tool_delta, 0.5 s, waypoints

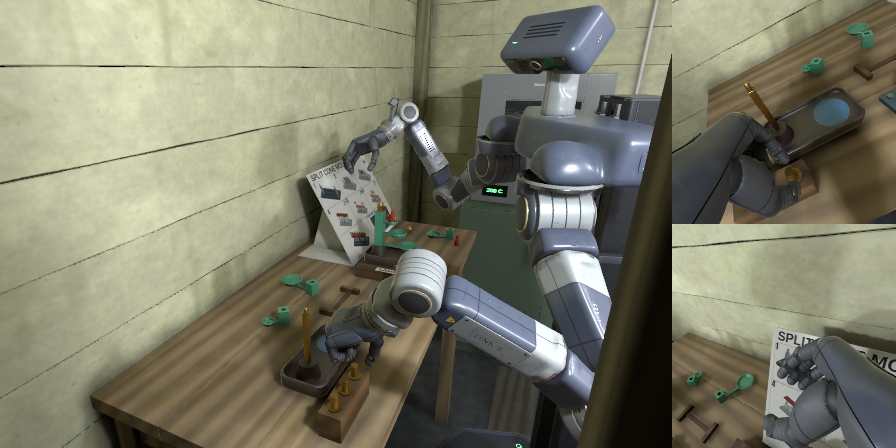R 68 266 1230, -17 71 -69, -97 0 23, 44, tips 15 17 124, 21 76 126, 4 77 126, -12 77 122, -27 79 109. L 32 455 597, 12 97 23, 90 0 -44, 12, tips 15 -28 124, 15 -66 125, 6 -44 75, -10 -40 66, -22 -39 60. Base. Camera 547, 0 34 94, 100 1 0

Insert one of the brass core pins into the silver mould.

R500500500500500500501t500500500i500500500m500501500r500500500l500500500 L503499500500500500501t500500500i500499500m500500499r500500500l500500500 B500500500
